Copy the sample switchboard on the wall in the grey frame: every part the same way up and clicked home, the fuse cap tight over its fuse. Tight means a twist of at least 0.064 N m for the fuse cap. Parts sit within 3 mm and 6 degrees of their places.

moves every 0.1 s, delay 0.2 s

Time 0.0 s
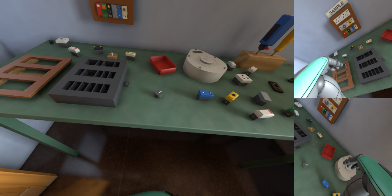C549 R549494295500600500482500598096t515488623i521606624m504606625r487607622l472604602e614506262 L444483281500600500517500402096t515512623i521394624m504394625r487393622l472396602e391490231 E489524

hold
Lm500502500
Li498500500m500519499r500511501l500502501
Li496500500m500544485r500542494l502524507
Li495500500m502555462r502563467l506554496
Lm502540456r503550448l507561468
Li498500500l505538455
Ll501511465
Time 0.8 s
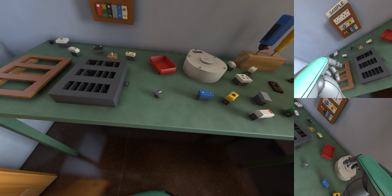C549 R549494295500600500482500598096t515488623i521606624m504606625r487607622l472604602e614506262 L444483281500600500517500402073t515512623i516395624m505453590r489457590l477451597e391490231 E489524

Lm500501494l500500486
Lm500500495r500500495l501500495
Rm500498500 Ll501499497
Ri498500500m500481499r500489501l500498501 Ll500499497
Ri496500500m500456485r500458494l502476507 Ll500499499
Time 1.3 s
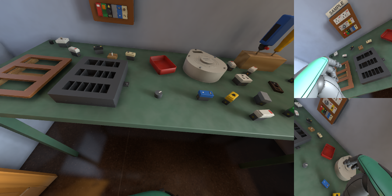C549 R549494295500600500482500598096t515488623i521606624m504606625r487607622l472604602e614506262 L444483281500600500517500402072t515512623i515394624m506456574r490460567l479462561e391490231 E489524

Ri495500500m502445462r502437467l506446496
Rm502459456r503450448l507439468
Ri498500500m502483469l505462455
Rl501489465
Rm500499494l500500486
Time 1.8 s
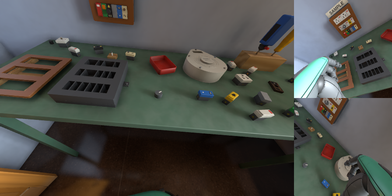C549 R549494295500600500482500598071t515488623i516604624m506544581r490540575l479538577e614506262 L444483281500600500517500402072t515512623i515394624m506456574r490460566l479461560e391490231 E489524

Rm500500496r500501495l501500495
R500497499l501501497 L500497499
R500492498l500501497e501493496 L500492498e501494499
R500486497501500500500r500500499l500501499e502486494 L501486497501500500500e500487497
R501480496e502481494 L501480496e500481496
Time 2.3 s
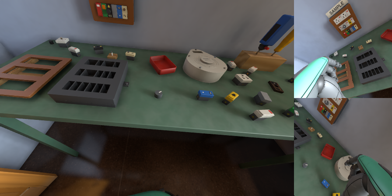C548 R549494295500600499482500598072t515488623i515605624m506544575r490541567l479539560e613505262 L444482281500600500517500402072t515512623i515394624m506456574r490460566l479461560e391490231 E489524

R501477496501500500500e501478495 L501477496e501478495
R500474498e498478498 L500475498e503478499
R500472500e496476499 L500472500501500500500e504477500
R500475501e498477497 L500474500e503478499
R500478500e500478494 L500478499e502479497
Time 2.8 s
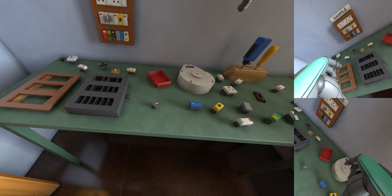C544 R548497302500600501481499598072t515488623i515606624m506544575r490540566l479539560e611510269 L443486288500600502518502402072t515512623i515394624m506456574r490460566l479461560e391495237 E489524

R500479499e500479495 L500479499e502480497
R500480499e501479494 L500480500e502480498
R500478500e500478494 L500478501e503479498
R500480500e501479494 L500480500e502481497
R500481500e500480495 L500480500e503481498
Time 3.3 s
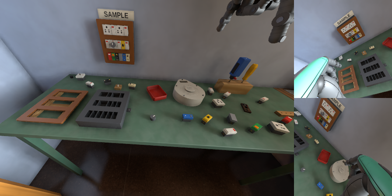C539 R546502310500600501481499598072t515488623i515606624m506544575r490540566l479539560e610515275 L441491295499600502518502402072t515512623i515394624m506456574r490460566l479461560e391501243 E489524

R500481500e500480495 L500481500e502481498
R500479500e500478494 L500480501e502480497
R499479500e500478494 L500479501e503480497
R500482500e500481495 L500482500e503483498
R500484501e500484497 L500484500499500500500e502485499
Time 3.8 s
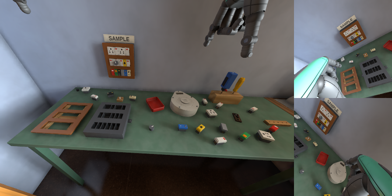C535 R544507318500600501480499598072t515488623i515606624m506544575r490540566l479539560e608519279 L439495302499600502519502402072t515512623i515394624m506456574r490460566l479461560e391505248 E489524

R500481501e499481496 L500482501e503482498
R500482501e499481496 L500482501e503483498
R500484500e499484498 L500484500e502486499
R500482501e499482497 L500482501e502483499
R500479501e499479496 L500479502e503480498
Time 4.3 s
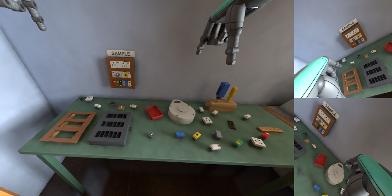C532 R543510324500600501480499598072t515488623i515606624m506544575r490540566l479539560e606521283 L438498308499600501519501402072t515512623i515394624m506456574r490460566l479461560e392509253 E489524

R500481501e499480496 L500481501e502481497
R499486501499500500500e500483496 L500486501e500484497
R499491501e500488498 L499491502e499490497
R499496501e499495500 L499496502499500500500
R500500501e499503502 L500500501
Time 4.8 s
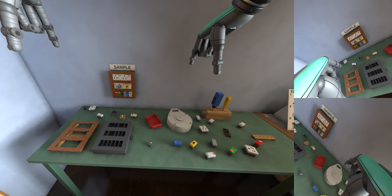C529 R542515330500600500480500598072t515488623i515606624m506544575r490540566l479539560e605526287 L437504315499600501519501402072t515512623i515394624m506456574r490460566l479461560e391514257 E489524

Re498501502
hold
L500498499
hold
R499499499
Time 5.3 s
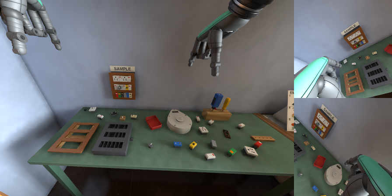C530 R542515330500600500480500598072t515488623i515606624m506544575r490540566l479539560e605526287 L437503314499600500519500402072t515512623i515394624m506456574r490460566l479461560e391513257 E489524

R497501499499500502500
R494503498497499505500
R490504497496499508500
R486505495494500511500e503502497
R482507492492500514500e504503497
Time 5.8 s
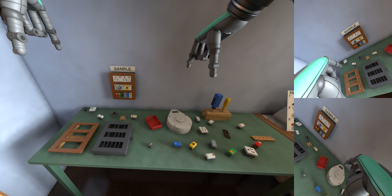C530 R539516329493600496479502598072t515488623i515606624m506544575r490540566l479539560e605527287 L437503314499600500519500402072t515512623i515394624m506456574r490460566l479461560e391513257 E489524

R478507489490500516500e505504497
R475507487487501519500e504507497
R473504484483502522500e506509496
R471502480479503525500e506509495
R470498477475504527500e507510494
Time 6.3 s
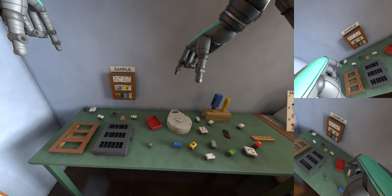C529 R526519323464590476478517596072t515488623i515606624m506544575r490540566l479539560e607530286 L437503315499600500519500402072t515512623i515394624m506456574r490460566l479461560e391514257 E489524

R471491476471505529500e508509492
R473485476466507529500
R476479477460508530500
R480473480455509530500
R485467487449510529500e510510488
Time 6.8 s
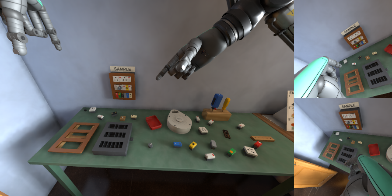C529 R510512309426538445470554578072t515488623i515606624m506544575r490540566l479539560e611535283 L437503314499600500519500402072t515512623i515394624m506456574r490460566l479461560e391513257 E489524

R491463494444510528500e509506487
R498461504439510527500
R504462516435509526500
R509466527432507526500
R513470538430505528500
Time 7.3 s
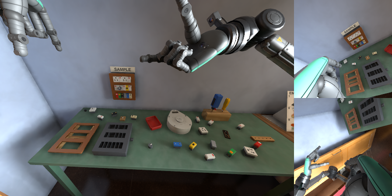C529 R506490310420448470443582509072t515488623i515606624m506544575r490540566l479539560e616540276 L437504315499600500519500402072t515512623i515394624m506456574r490460566l479461560e391514257 E489524

R515477547432505530500e503512494
R516486550439505530500e499518500
R518497551445507529500e496523503
R521511551447508527500
R524525550448508525500
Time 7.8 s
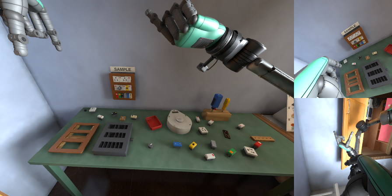C529 R515479336456430557414514451072t515488623i515606624m506544575r490540566l479539560e616547274 L437504315499600500519500402072t515512623i515394624m506456574r490460566l479461560e391514257 E489524

R527537548450509523500
R532546545453512520500e494530498
R538553540456514517500e493531496
R544558534458515514500e492532494
R548562527460516512500e492532492
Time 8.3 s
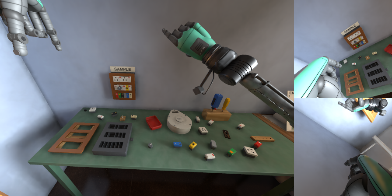C529 R531502363487493599416447485072t515488623i515606624m506544575r490540566l479539560e614560273 L437503315499600500519500402072t515512623i515394624m506456574r490460566l479461560e391514257 E489524

R549566517461516511500e492530489
R547570507462515510500e493529486
R545570496463513509500e493526484
R543569487465512508500e494524483
R540565480466511507500e495520482
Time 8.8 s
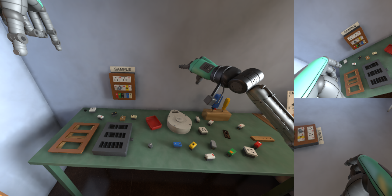C529 R555539370504558581431443545072t515488623i515606624m506544575r490540566l479539560e610575267 L437503315499600500519500402072t515512623i515394624m506456574r490460566l479461560e391514257 E489524

R536560475468510506500e496517482
R533553471470509505500e497513483
R530548469472508505500e498511484
R528542470475507504500e499508485
R525535472478506503500e500506487
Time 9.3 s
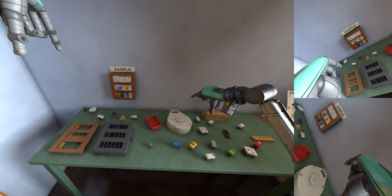C529 R574571355505592538446470579072t515488623i515606624m506544575r490540566l479539560e608585257 L437503315499600500519500402072t515512623i515394624m506456574r490460566l479461560e391514257 E489524

R522529474480506503500e500504489
R518523476483505503500e500503491
R514518480487504502500e500502492
R510513484490503501500e500502494
R507508490493502501500
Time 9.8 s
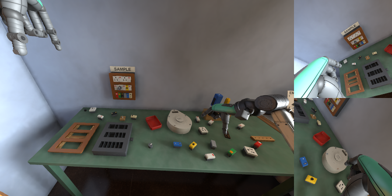C529 R584586341501600507455494589072t515488623i515606624m506544575r490540566l479539560e608588250 L437503315499600500519500402072t515512623i515394624m506456574r490460566l479461560e391514257 E489524

R504504495
hold
hold
R502502501499503500500t500501500i500499500 L496502500t500498500i500501500
R505508502500508500500t500507502i500493502 L491506502500501500500t500493502i500507502e491503490
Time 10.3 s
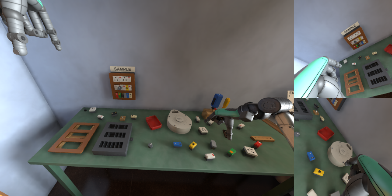C529 R586589338500600500456499590072t515488623i515606624m506544575r490540566l479539560e608588249 L437503315499600500519500402072t515512623i515394624m506456574r490460566l479461560e391514257 E489524

R513519507500519499500t500512501i500489501 L477516505500503499500t500488501i500511501e481507477
R520530511500530499500t500515501i500485501 L462526506500505499500t500485501i500515501e474513467
R526540514500538499500t500511500i500488500 L448537509500506499500i500512500e471525463
R528545516501542499500t500503500i500495500 L441542511501507499500t500498500i500504500
R525544514501537498500t500501500 L437545512500508499500t500485500i500516500m500500498r500499498l500500498
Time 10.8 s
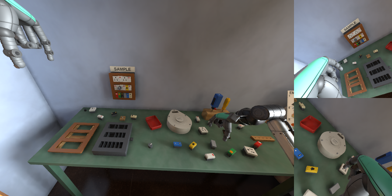C529 R595603343500600499503501600047t515504625i515588625m506544575r490540566l479539560e605592245 L419516318500600500512500401046t515496625i516412625m506456574r490460566l479461560e382519245 E489524

R519538511501528498500t500506500i500494500m500500499r500500499l500500499 L437545512500508500500t500498500i500502500m501500500r500499500l500500499
R511525506501516499500t500501500i500499500m501500500r500499500 L438545512501507500500t500488499i500511499m500500499r500500498l500500499
R504514503501507499500t500503500i500496500m500500499 L439545511501507500500t500505500i500493500m500500501r500500501l500500501
Rt500500499i500502500m500500501 L444545510501506500500t500504500
R500502500 L452546509501505500500t500506500
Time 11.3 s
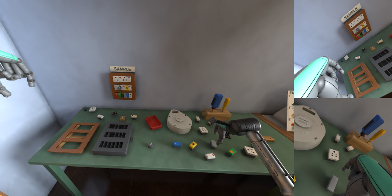C529 R602617347500600499537501593043t515507625i515585625m506544574r490540566l479539559e599597244 L389538323500600500499500400033t515487625i515421625m506456573r490460565l479461559e374533229 E489524

R500500500500500500500r500501500l500500501 L468546506500504500500
L483545503
Rt500500501m500500499 L494544502
L499545501
L500545500
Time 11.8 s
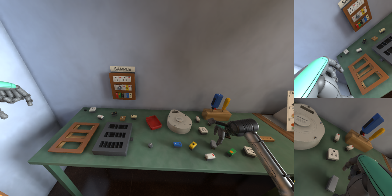C529 R602618347500600499537500593043t515507624i515586625m506544575r490540566l479539560e599597244 L374562325500600500493500400043t515493625i515414626m506456574r490460566l479461560e373539222 E489524

L500545500
L500545500
L501544500
L501540500
L500533500
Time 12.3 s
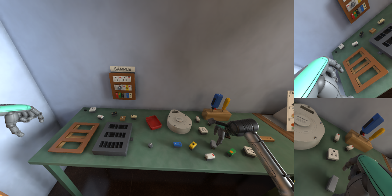C529 R602618347501600499537500593043t515507625i515586625m506544574r490540566l479539560e599597244 L374586325500600499493499400043t515493625i515414626m506456574r490460566l479461560e372542218 E489524

L500521499
L500511499
hold
hold
hold
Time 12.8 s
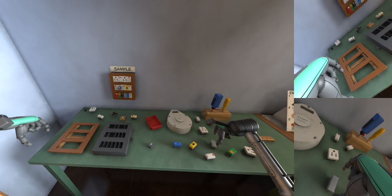C529 R602618347501600499537500593043t515507625i515586625m506544574r490540566l479539560e599597244 L374596325500600500493500400043t515493625i515414626m506456574r490460566l479461560e372544218 E489524

hold
R501506500500499500500
R501512500501498500500
R501519499
R501521499500499501500
R500520500
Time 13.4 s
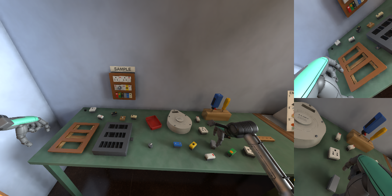C529 R602622347501600500536500593043t515507625i515586625m506544574r490540566l479539560e598598243 L374596325500600500493500400043t515493625i515414626m506456574r490460566l479461560e372544218 E489524

R500516500
R500512500
R500507500
hold
hold
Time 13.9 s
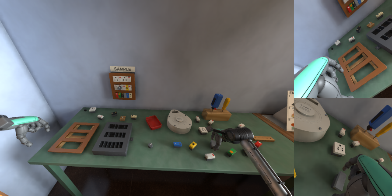C529 R602630347500600500535500594043t515507625i515586625m506544574r490540566l479539560e596599241 L374596325500600500493500400043t515493625i515414626m506456574r490460566l479461560e372544218 E489524

hold
Rt500502500i500495500
R501500499500499499500
Rt500502500i500495500
Rt500503500i500495500
Ri500495500
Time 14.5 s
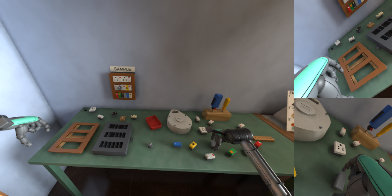C529 R603630347501600500534500594039t515509625i515581625m506544574r490540566l479539560e597599241 L374596325500600500493500400043t515493625i515414626m506456574r490460566l479461560e372544218 E489524

Rt500503500i500495500
Rt500503500i500495500
Rt500504500i500495500
Rt500504500i500495500
R500499500t500504500i500495500
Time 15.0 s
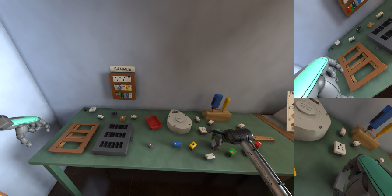C529 R603630347501600500534500594030t515513625i516574626m506544574r490540566l479539560e597599241 L374596325500600500493500400043t515493625i515414626m506456574r490460566l479461560e372544218 E489524

R500496500t500501500i500499500
R500491500500501501500t500509499i500492498m500500499r500500499l500500499
R499480500t501517497i502484496m500500497r500500497l501500497
R495469500500500500500t501523495i502479494
R484463500500499500500m500500497r500500497l501501497
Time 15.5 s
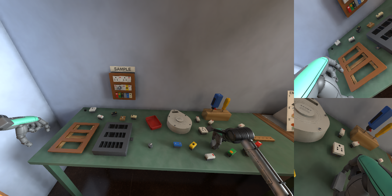C529 R602626347500600500535500594026t515516625i515571625m506544573r490540565l479539559e597599242 L374596325500600500493500400043t515493625i515414626m506456574r490460566l479461560e372544218 E489524

R470463499500498500500t502523495i503477493m500500497r500500497l501500497
R454472498500497500500m500500497
R443483498500496500500t501522495m500500497r500500497l500500498
R437493497499496500500
R436498497500496500500m500500497r500500497l500500498
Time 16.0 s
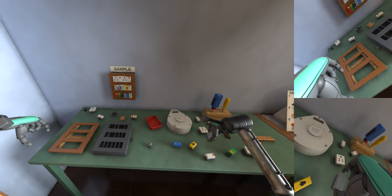C529 R584611347500600500531500595025t515517624i516571625m506544568r491540561l479539555e596598248 L374596325500600500493500400043t515493625i515414626m506456574r490460566l479461560e372544218 E489524

R435500497500496501500
R435500498500496501500m500500497r499501498l500501498
R435499498500496501500
R435500497500496501500
R436500497500496500500t502522496m500501499r500501499l500501499
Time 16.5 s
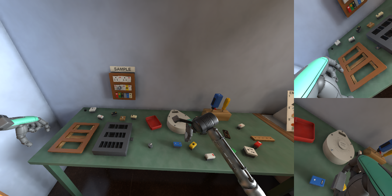C529 R550610345500600500524500597025t515517624i516571625m506544564r490541557l479540552e585602258 L374596325500600500493500400043t515493625i515414626m506456574r490460566l479461560e372544218 E489524

R436500497500495500500
R436499498500495501500
R435500498500496501500r500501499
R435500497500496501500e462498519
R435499497500496500500e467492522
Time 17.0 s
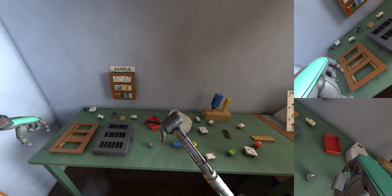C529 R516610343500600500517500599026t515517624i516571625m506545563r490542556l478541551e567604268 L374596325500600500493500400043t515493625i515414626m506456574r490460566l479461560e372544218 E489524

R435499497500496500500e475484530
R436500498500496501500e478478534
R437501498500495501500e470480527
R436500498500495501500e459484515
R436500497500496501500e453485508
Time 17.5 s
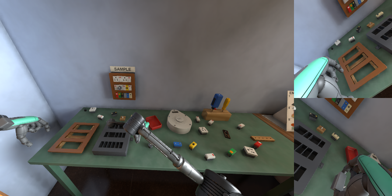C529 R482611342501600500509500600026t515517624i516571625m506545563r490542556l478541551e550596282 L374596325500600500493500400043t515493625i515414626m506456574r490460566l479461560e372544218 E489524

R438500497500496501500e459479512
R449502498501496501500e471476515 L500500500
R463504499e482477514
R480507500e492486509
R492509500e499494505
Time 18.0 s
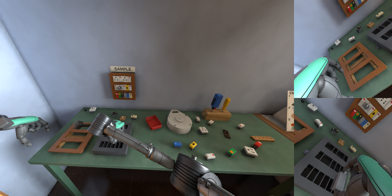C529 R454611340502600500503499600026t515517624i516571625m506545563r490542556l478541551e532585289 L374596325500600500493500400043t515493625i515414626m506456574r490460566l479461560e373544218 E489524

R498506500499499501500
Rt503523495i502478494r500501500
R501500500
R501501500500500501500
hold
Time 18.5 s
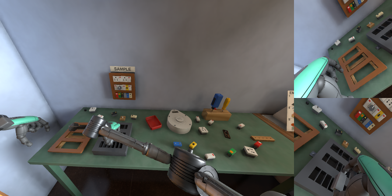C529 R451614340501600500502500600026t516517624i514571625m506545563r490543556l478541551e531583290 L374596325500600500493500400043t515493625i515414626m506456574r490460566l479461560e373544218 E489524

hold
R502504501500498499500
R503508502499496499500e506498504
R502510502499496499500e507496505
R501509501t500523495e505496505
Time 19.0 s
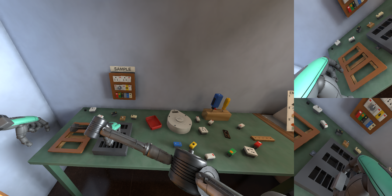C529 R452616341501600499499501600026t516517624i514571625m506545563r490543556l478541551e533584291 L374596325500600500493500400043t515493625i515414626m506456574r490460566l479461560e373544218 E489524

R500508500e503497504
R500507500e503497503
R500505500e502496503
R501504500e503497503
R501504500e502499502
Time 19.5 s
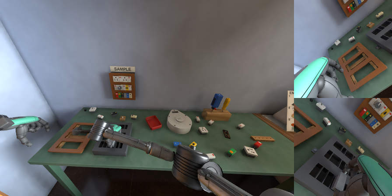C529 R452620341501600499498501600026t515517624i514571625m506545563r490543556l478541551e534582293 L374596325500600500493500400043t515493625i515414626m506456574r490460566l479461560e373544218 E489524

R500505500
hold
hold
hold
hold
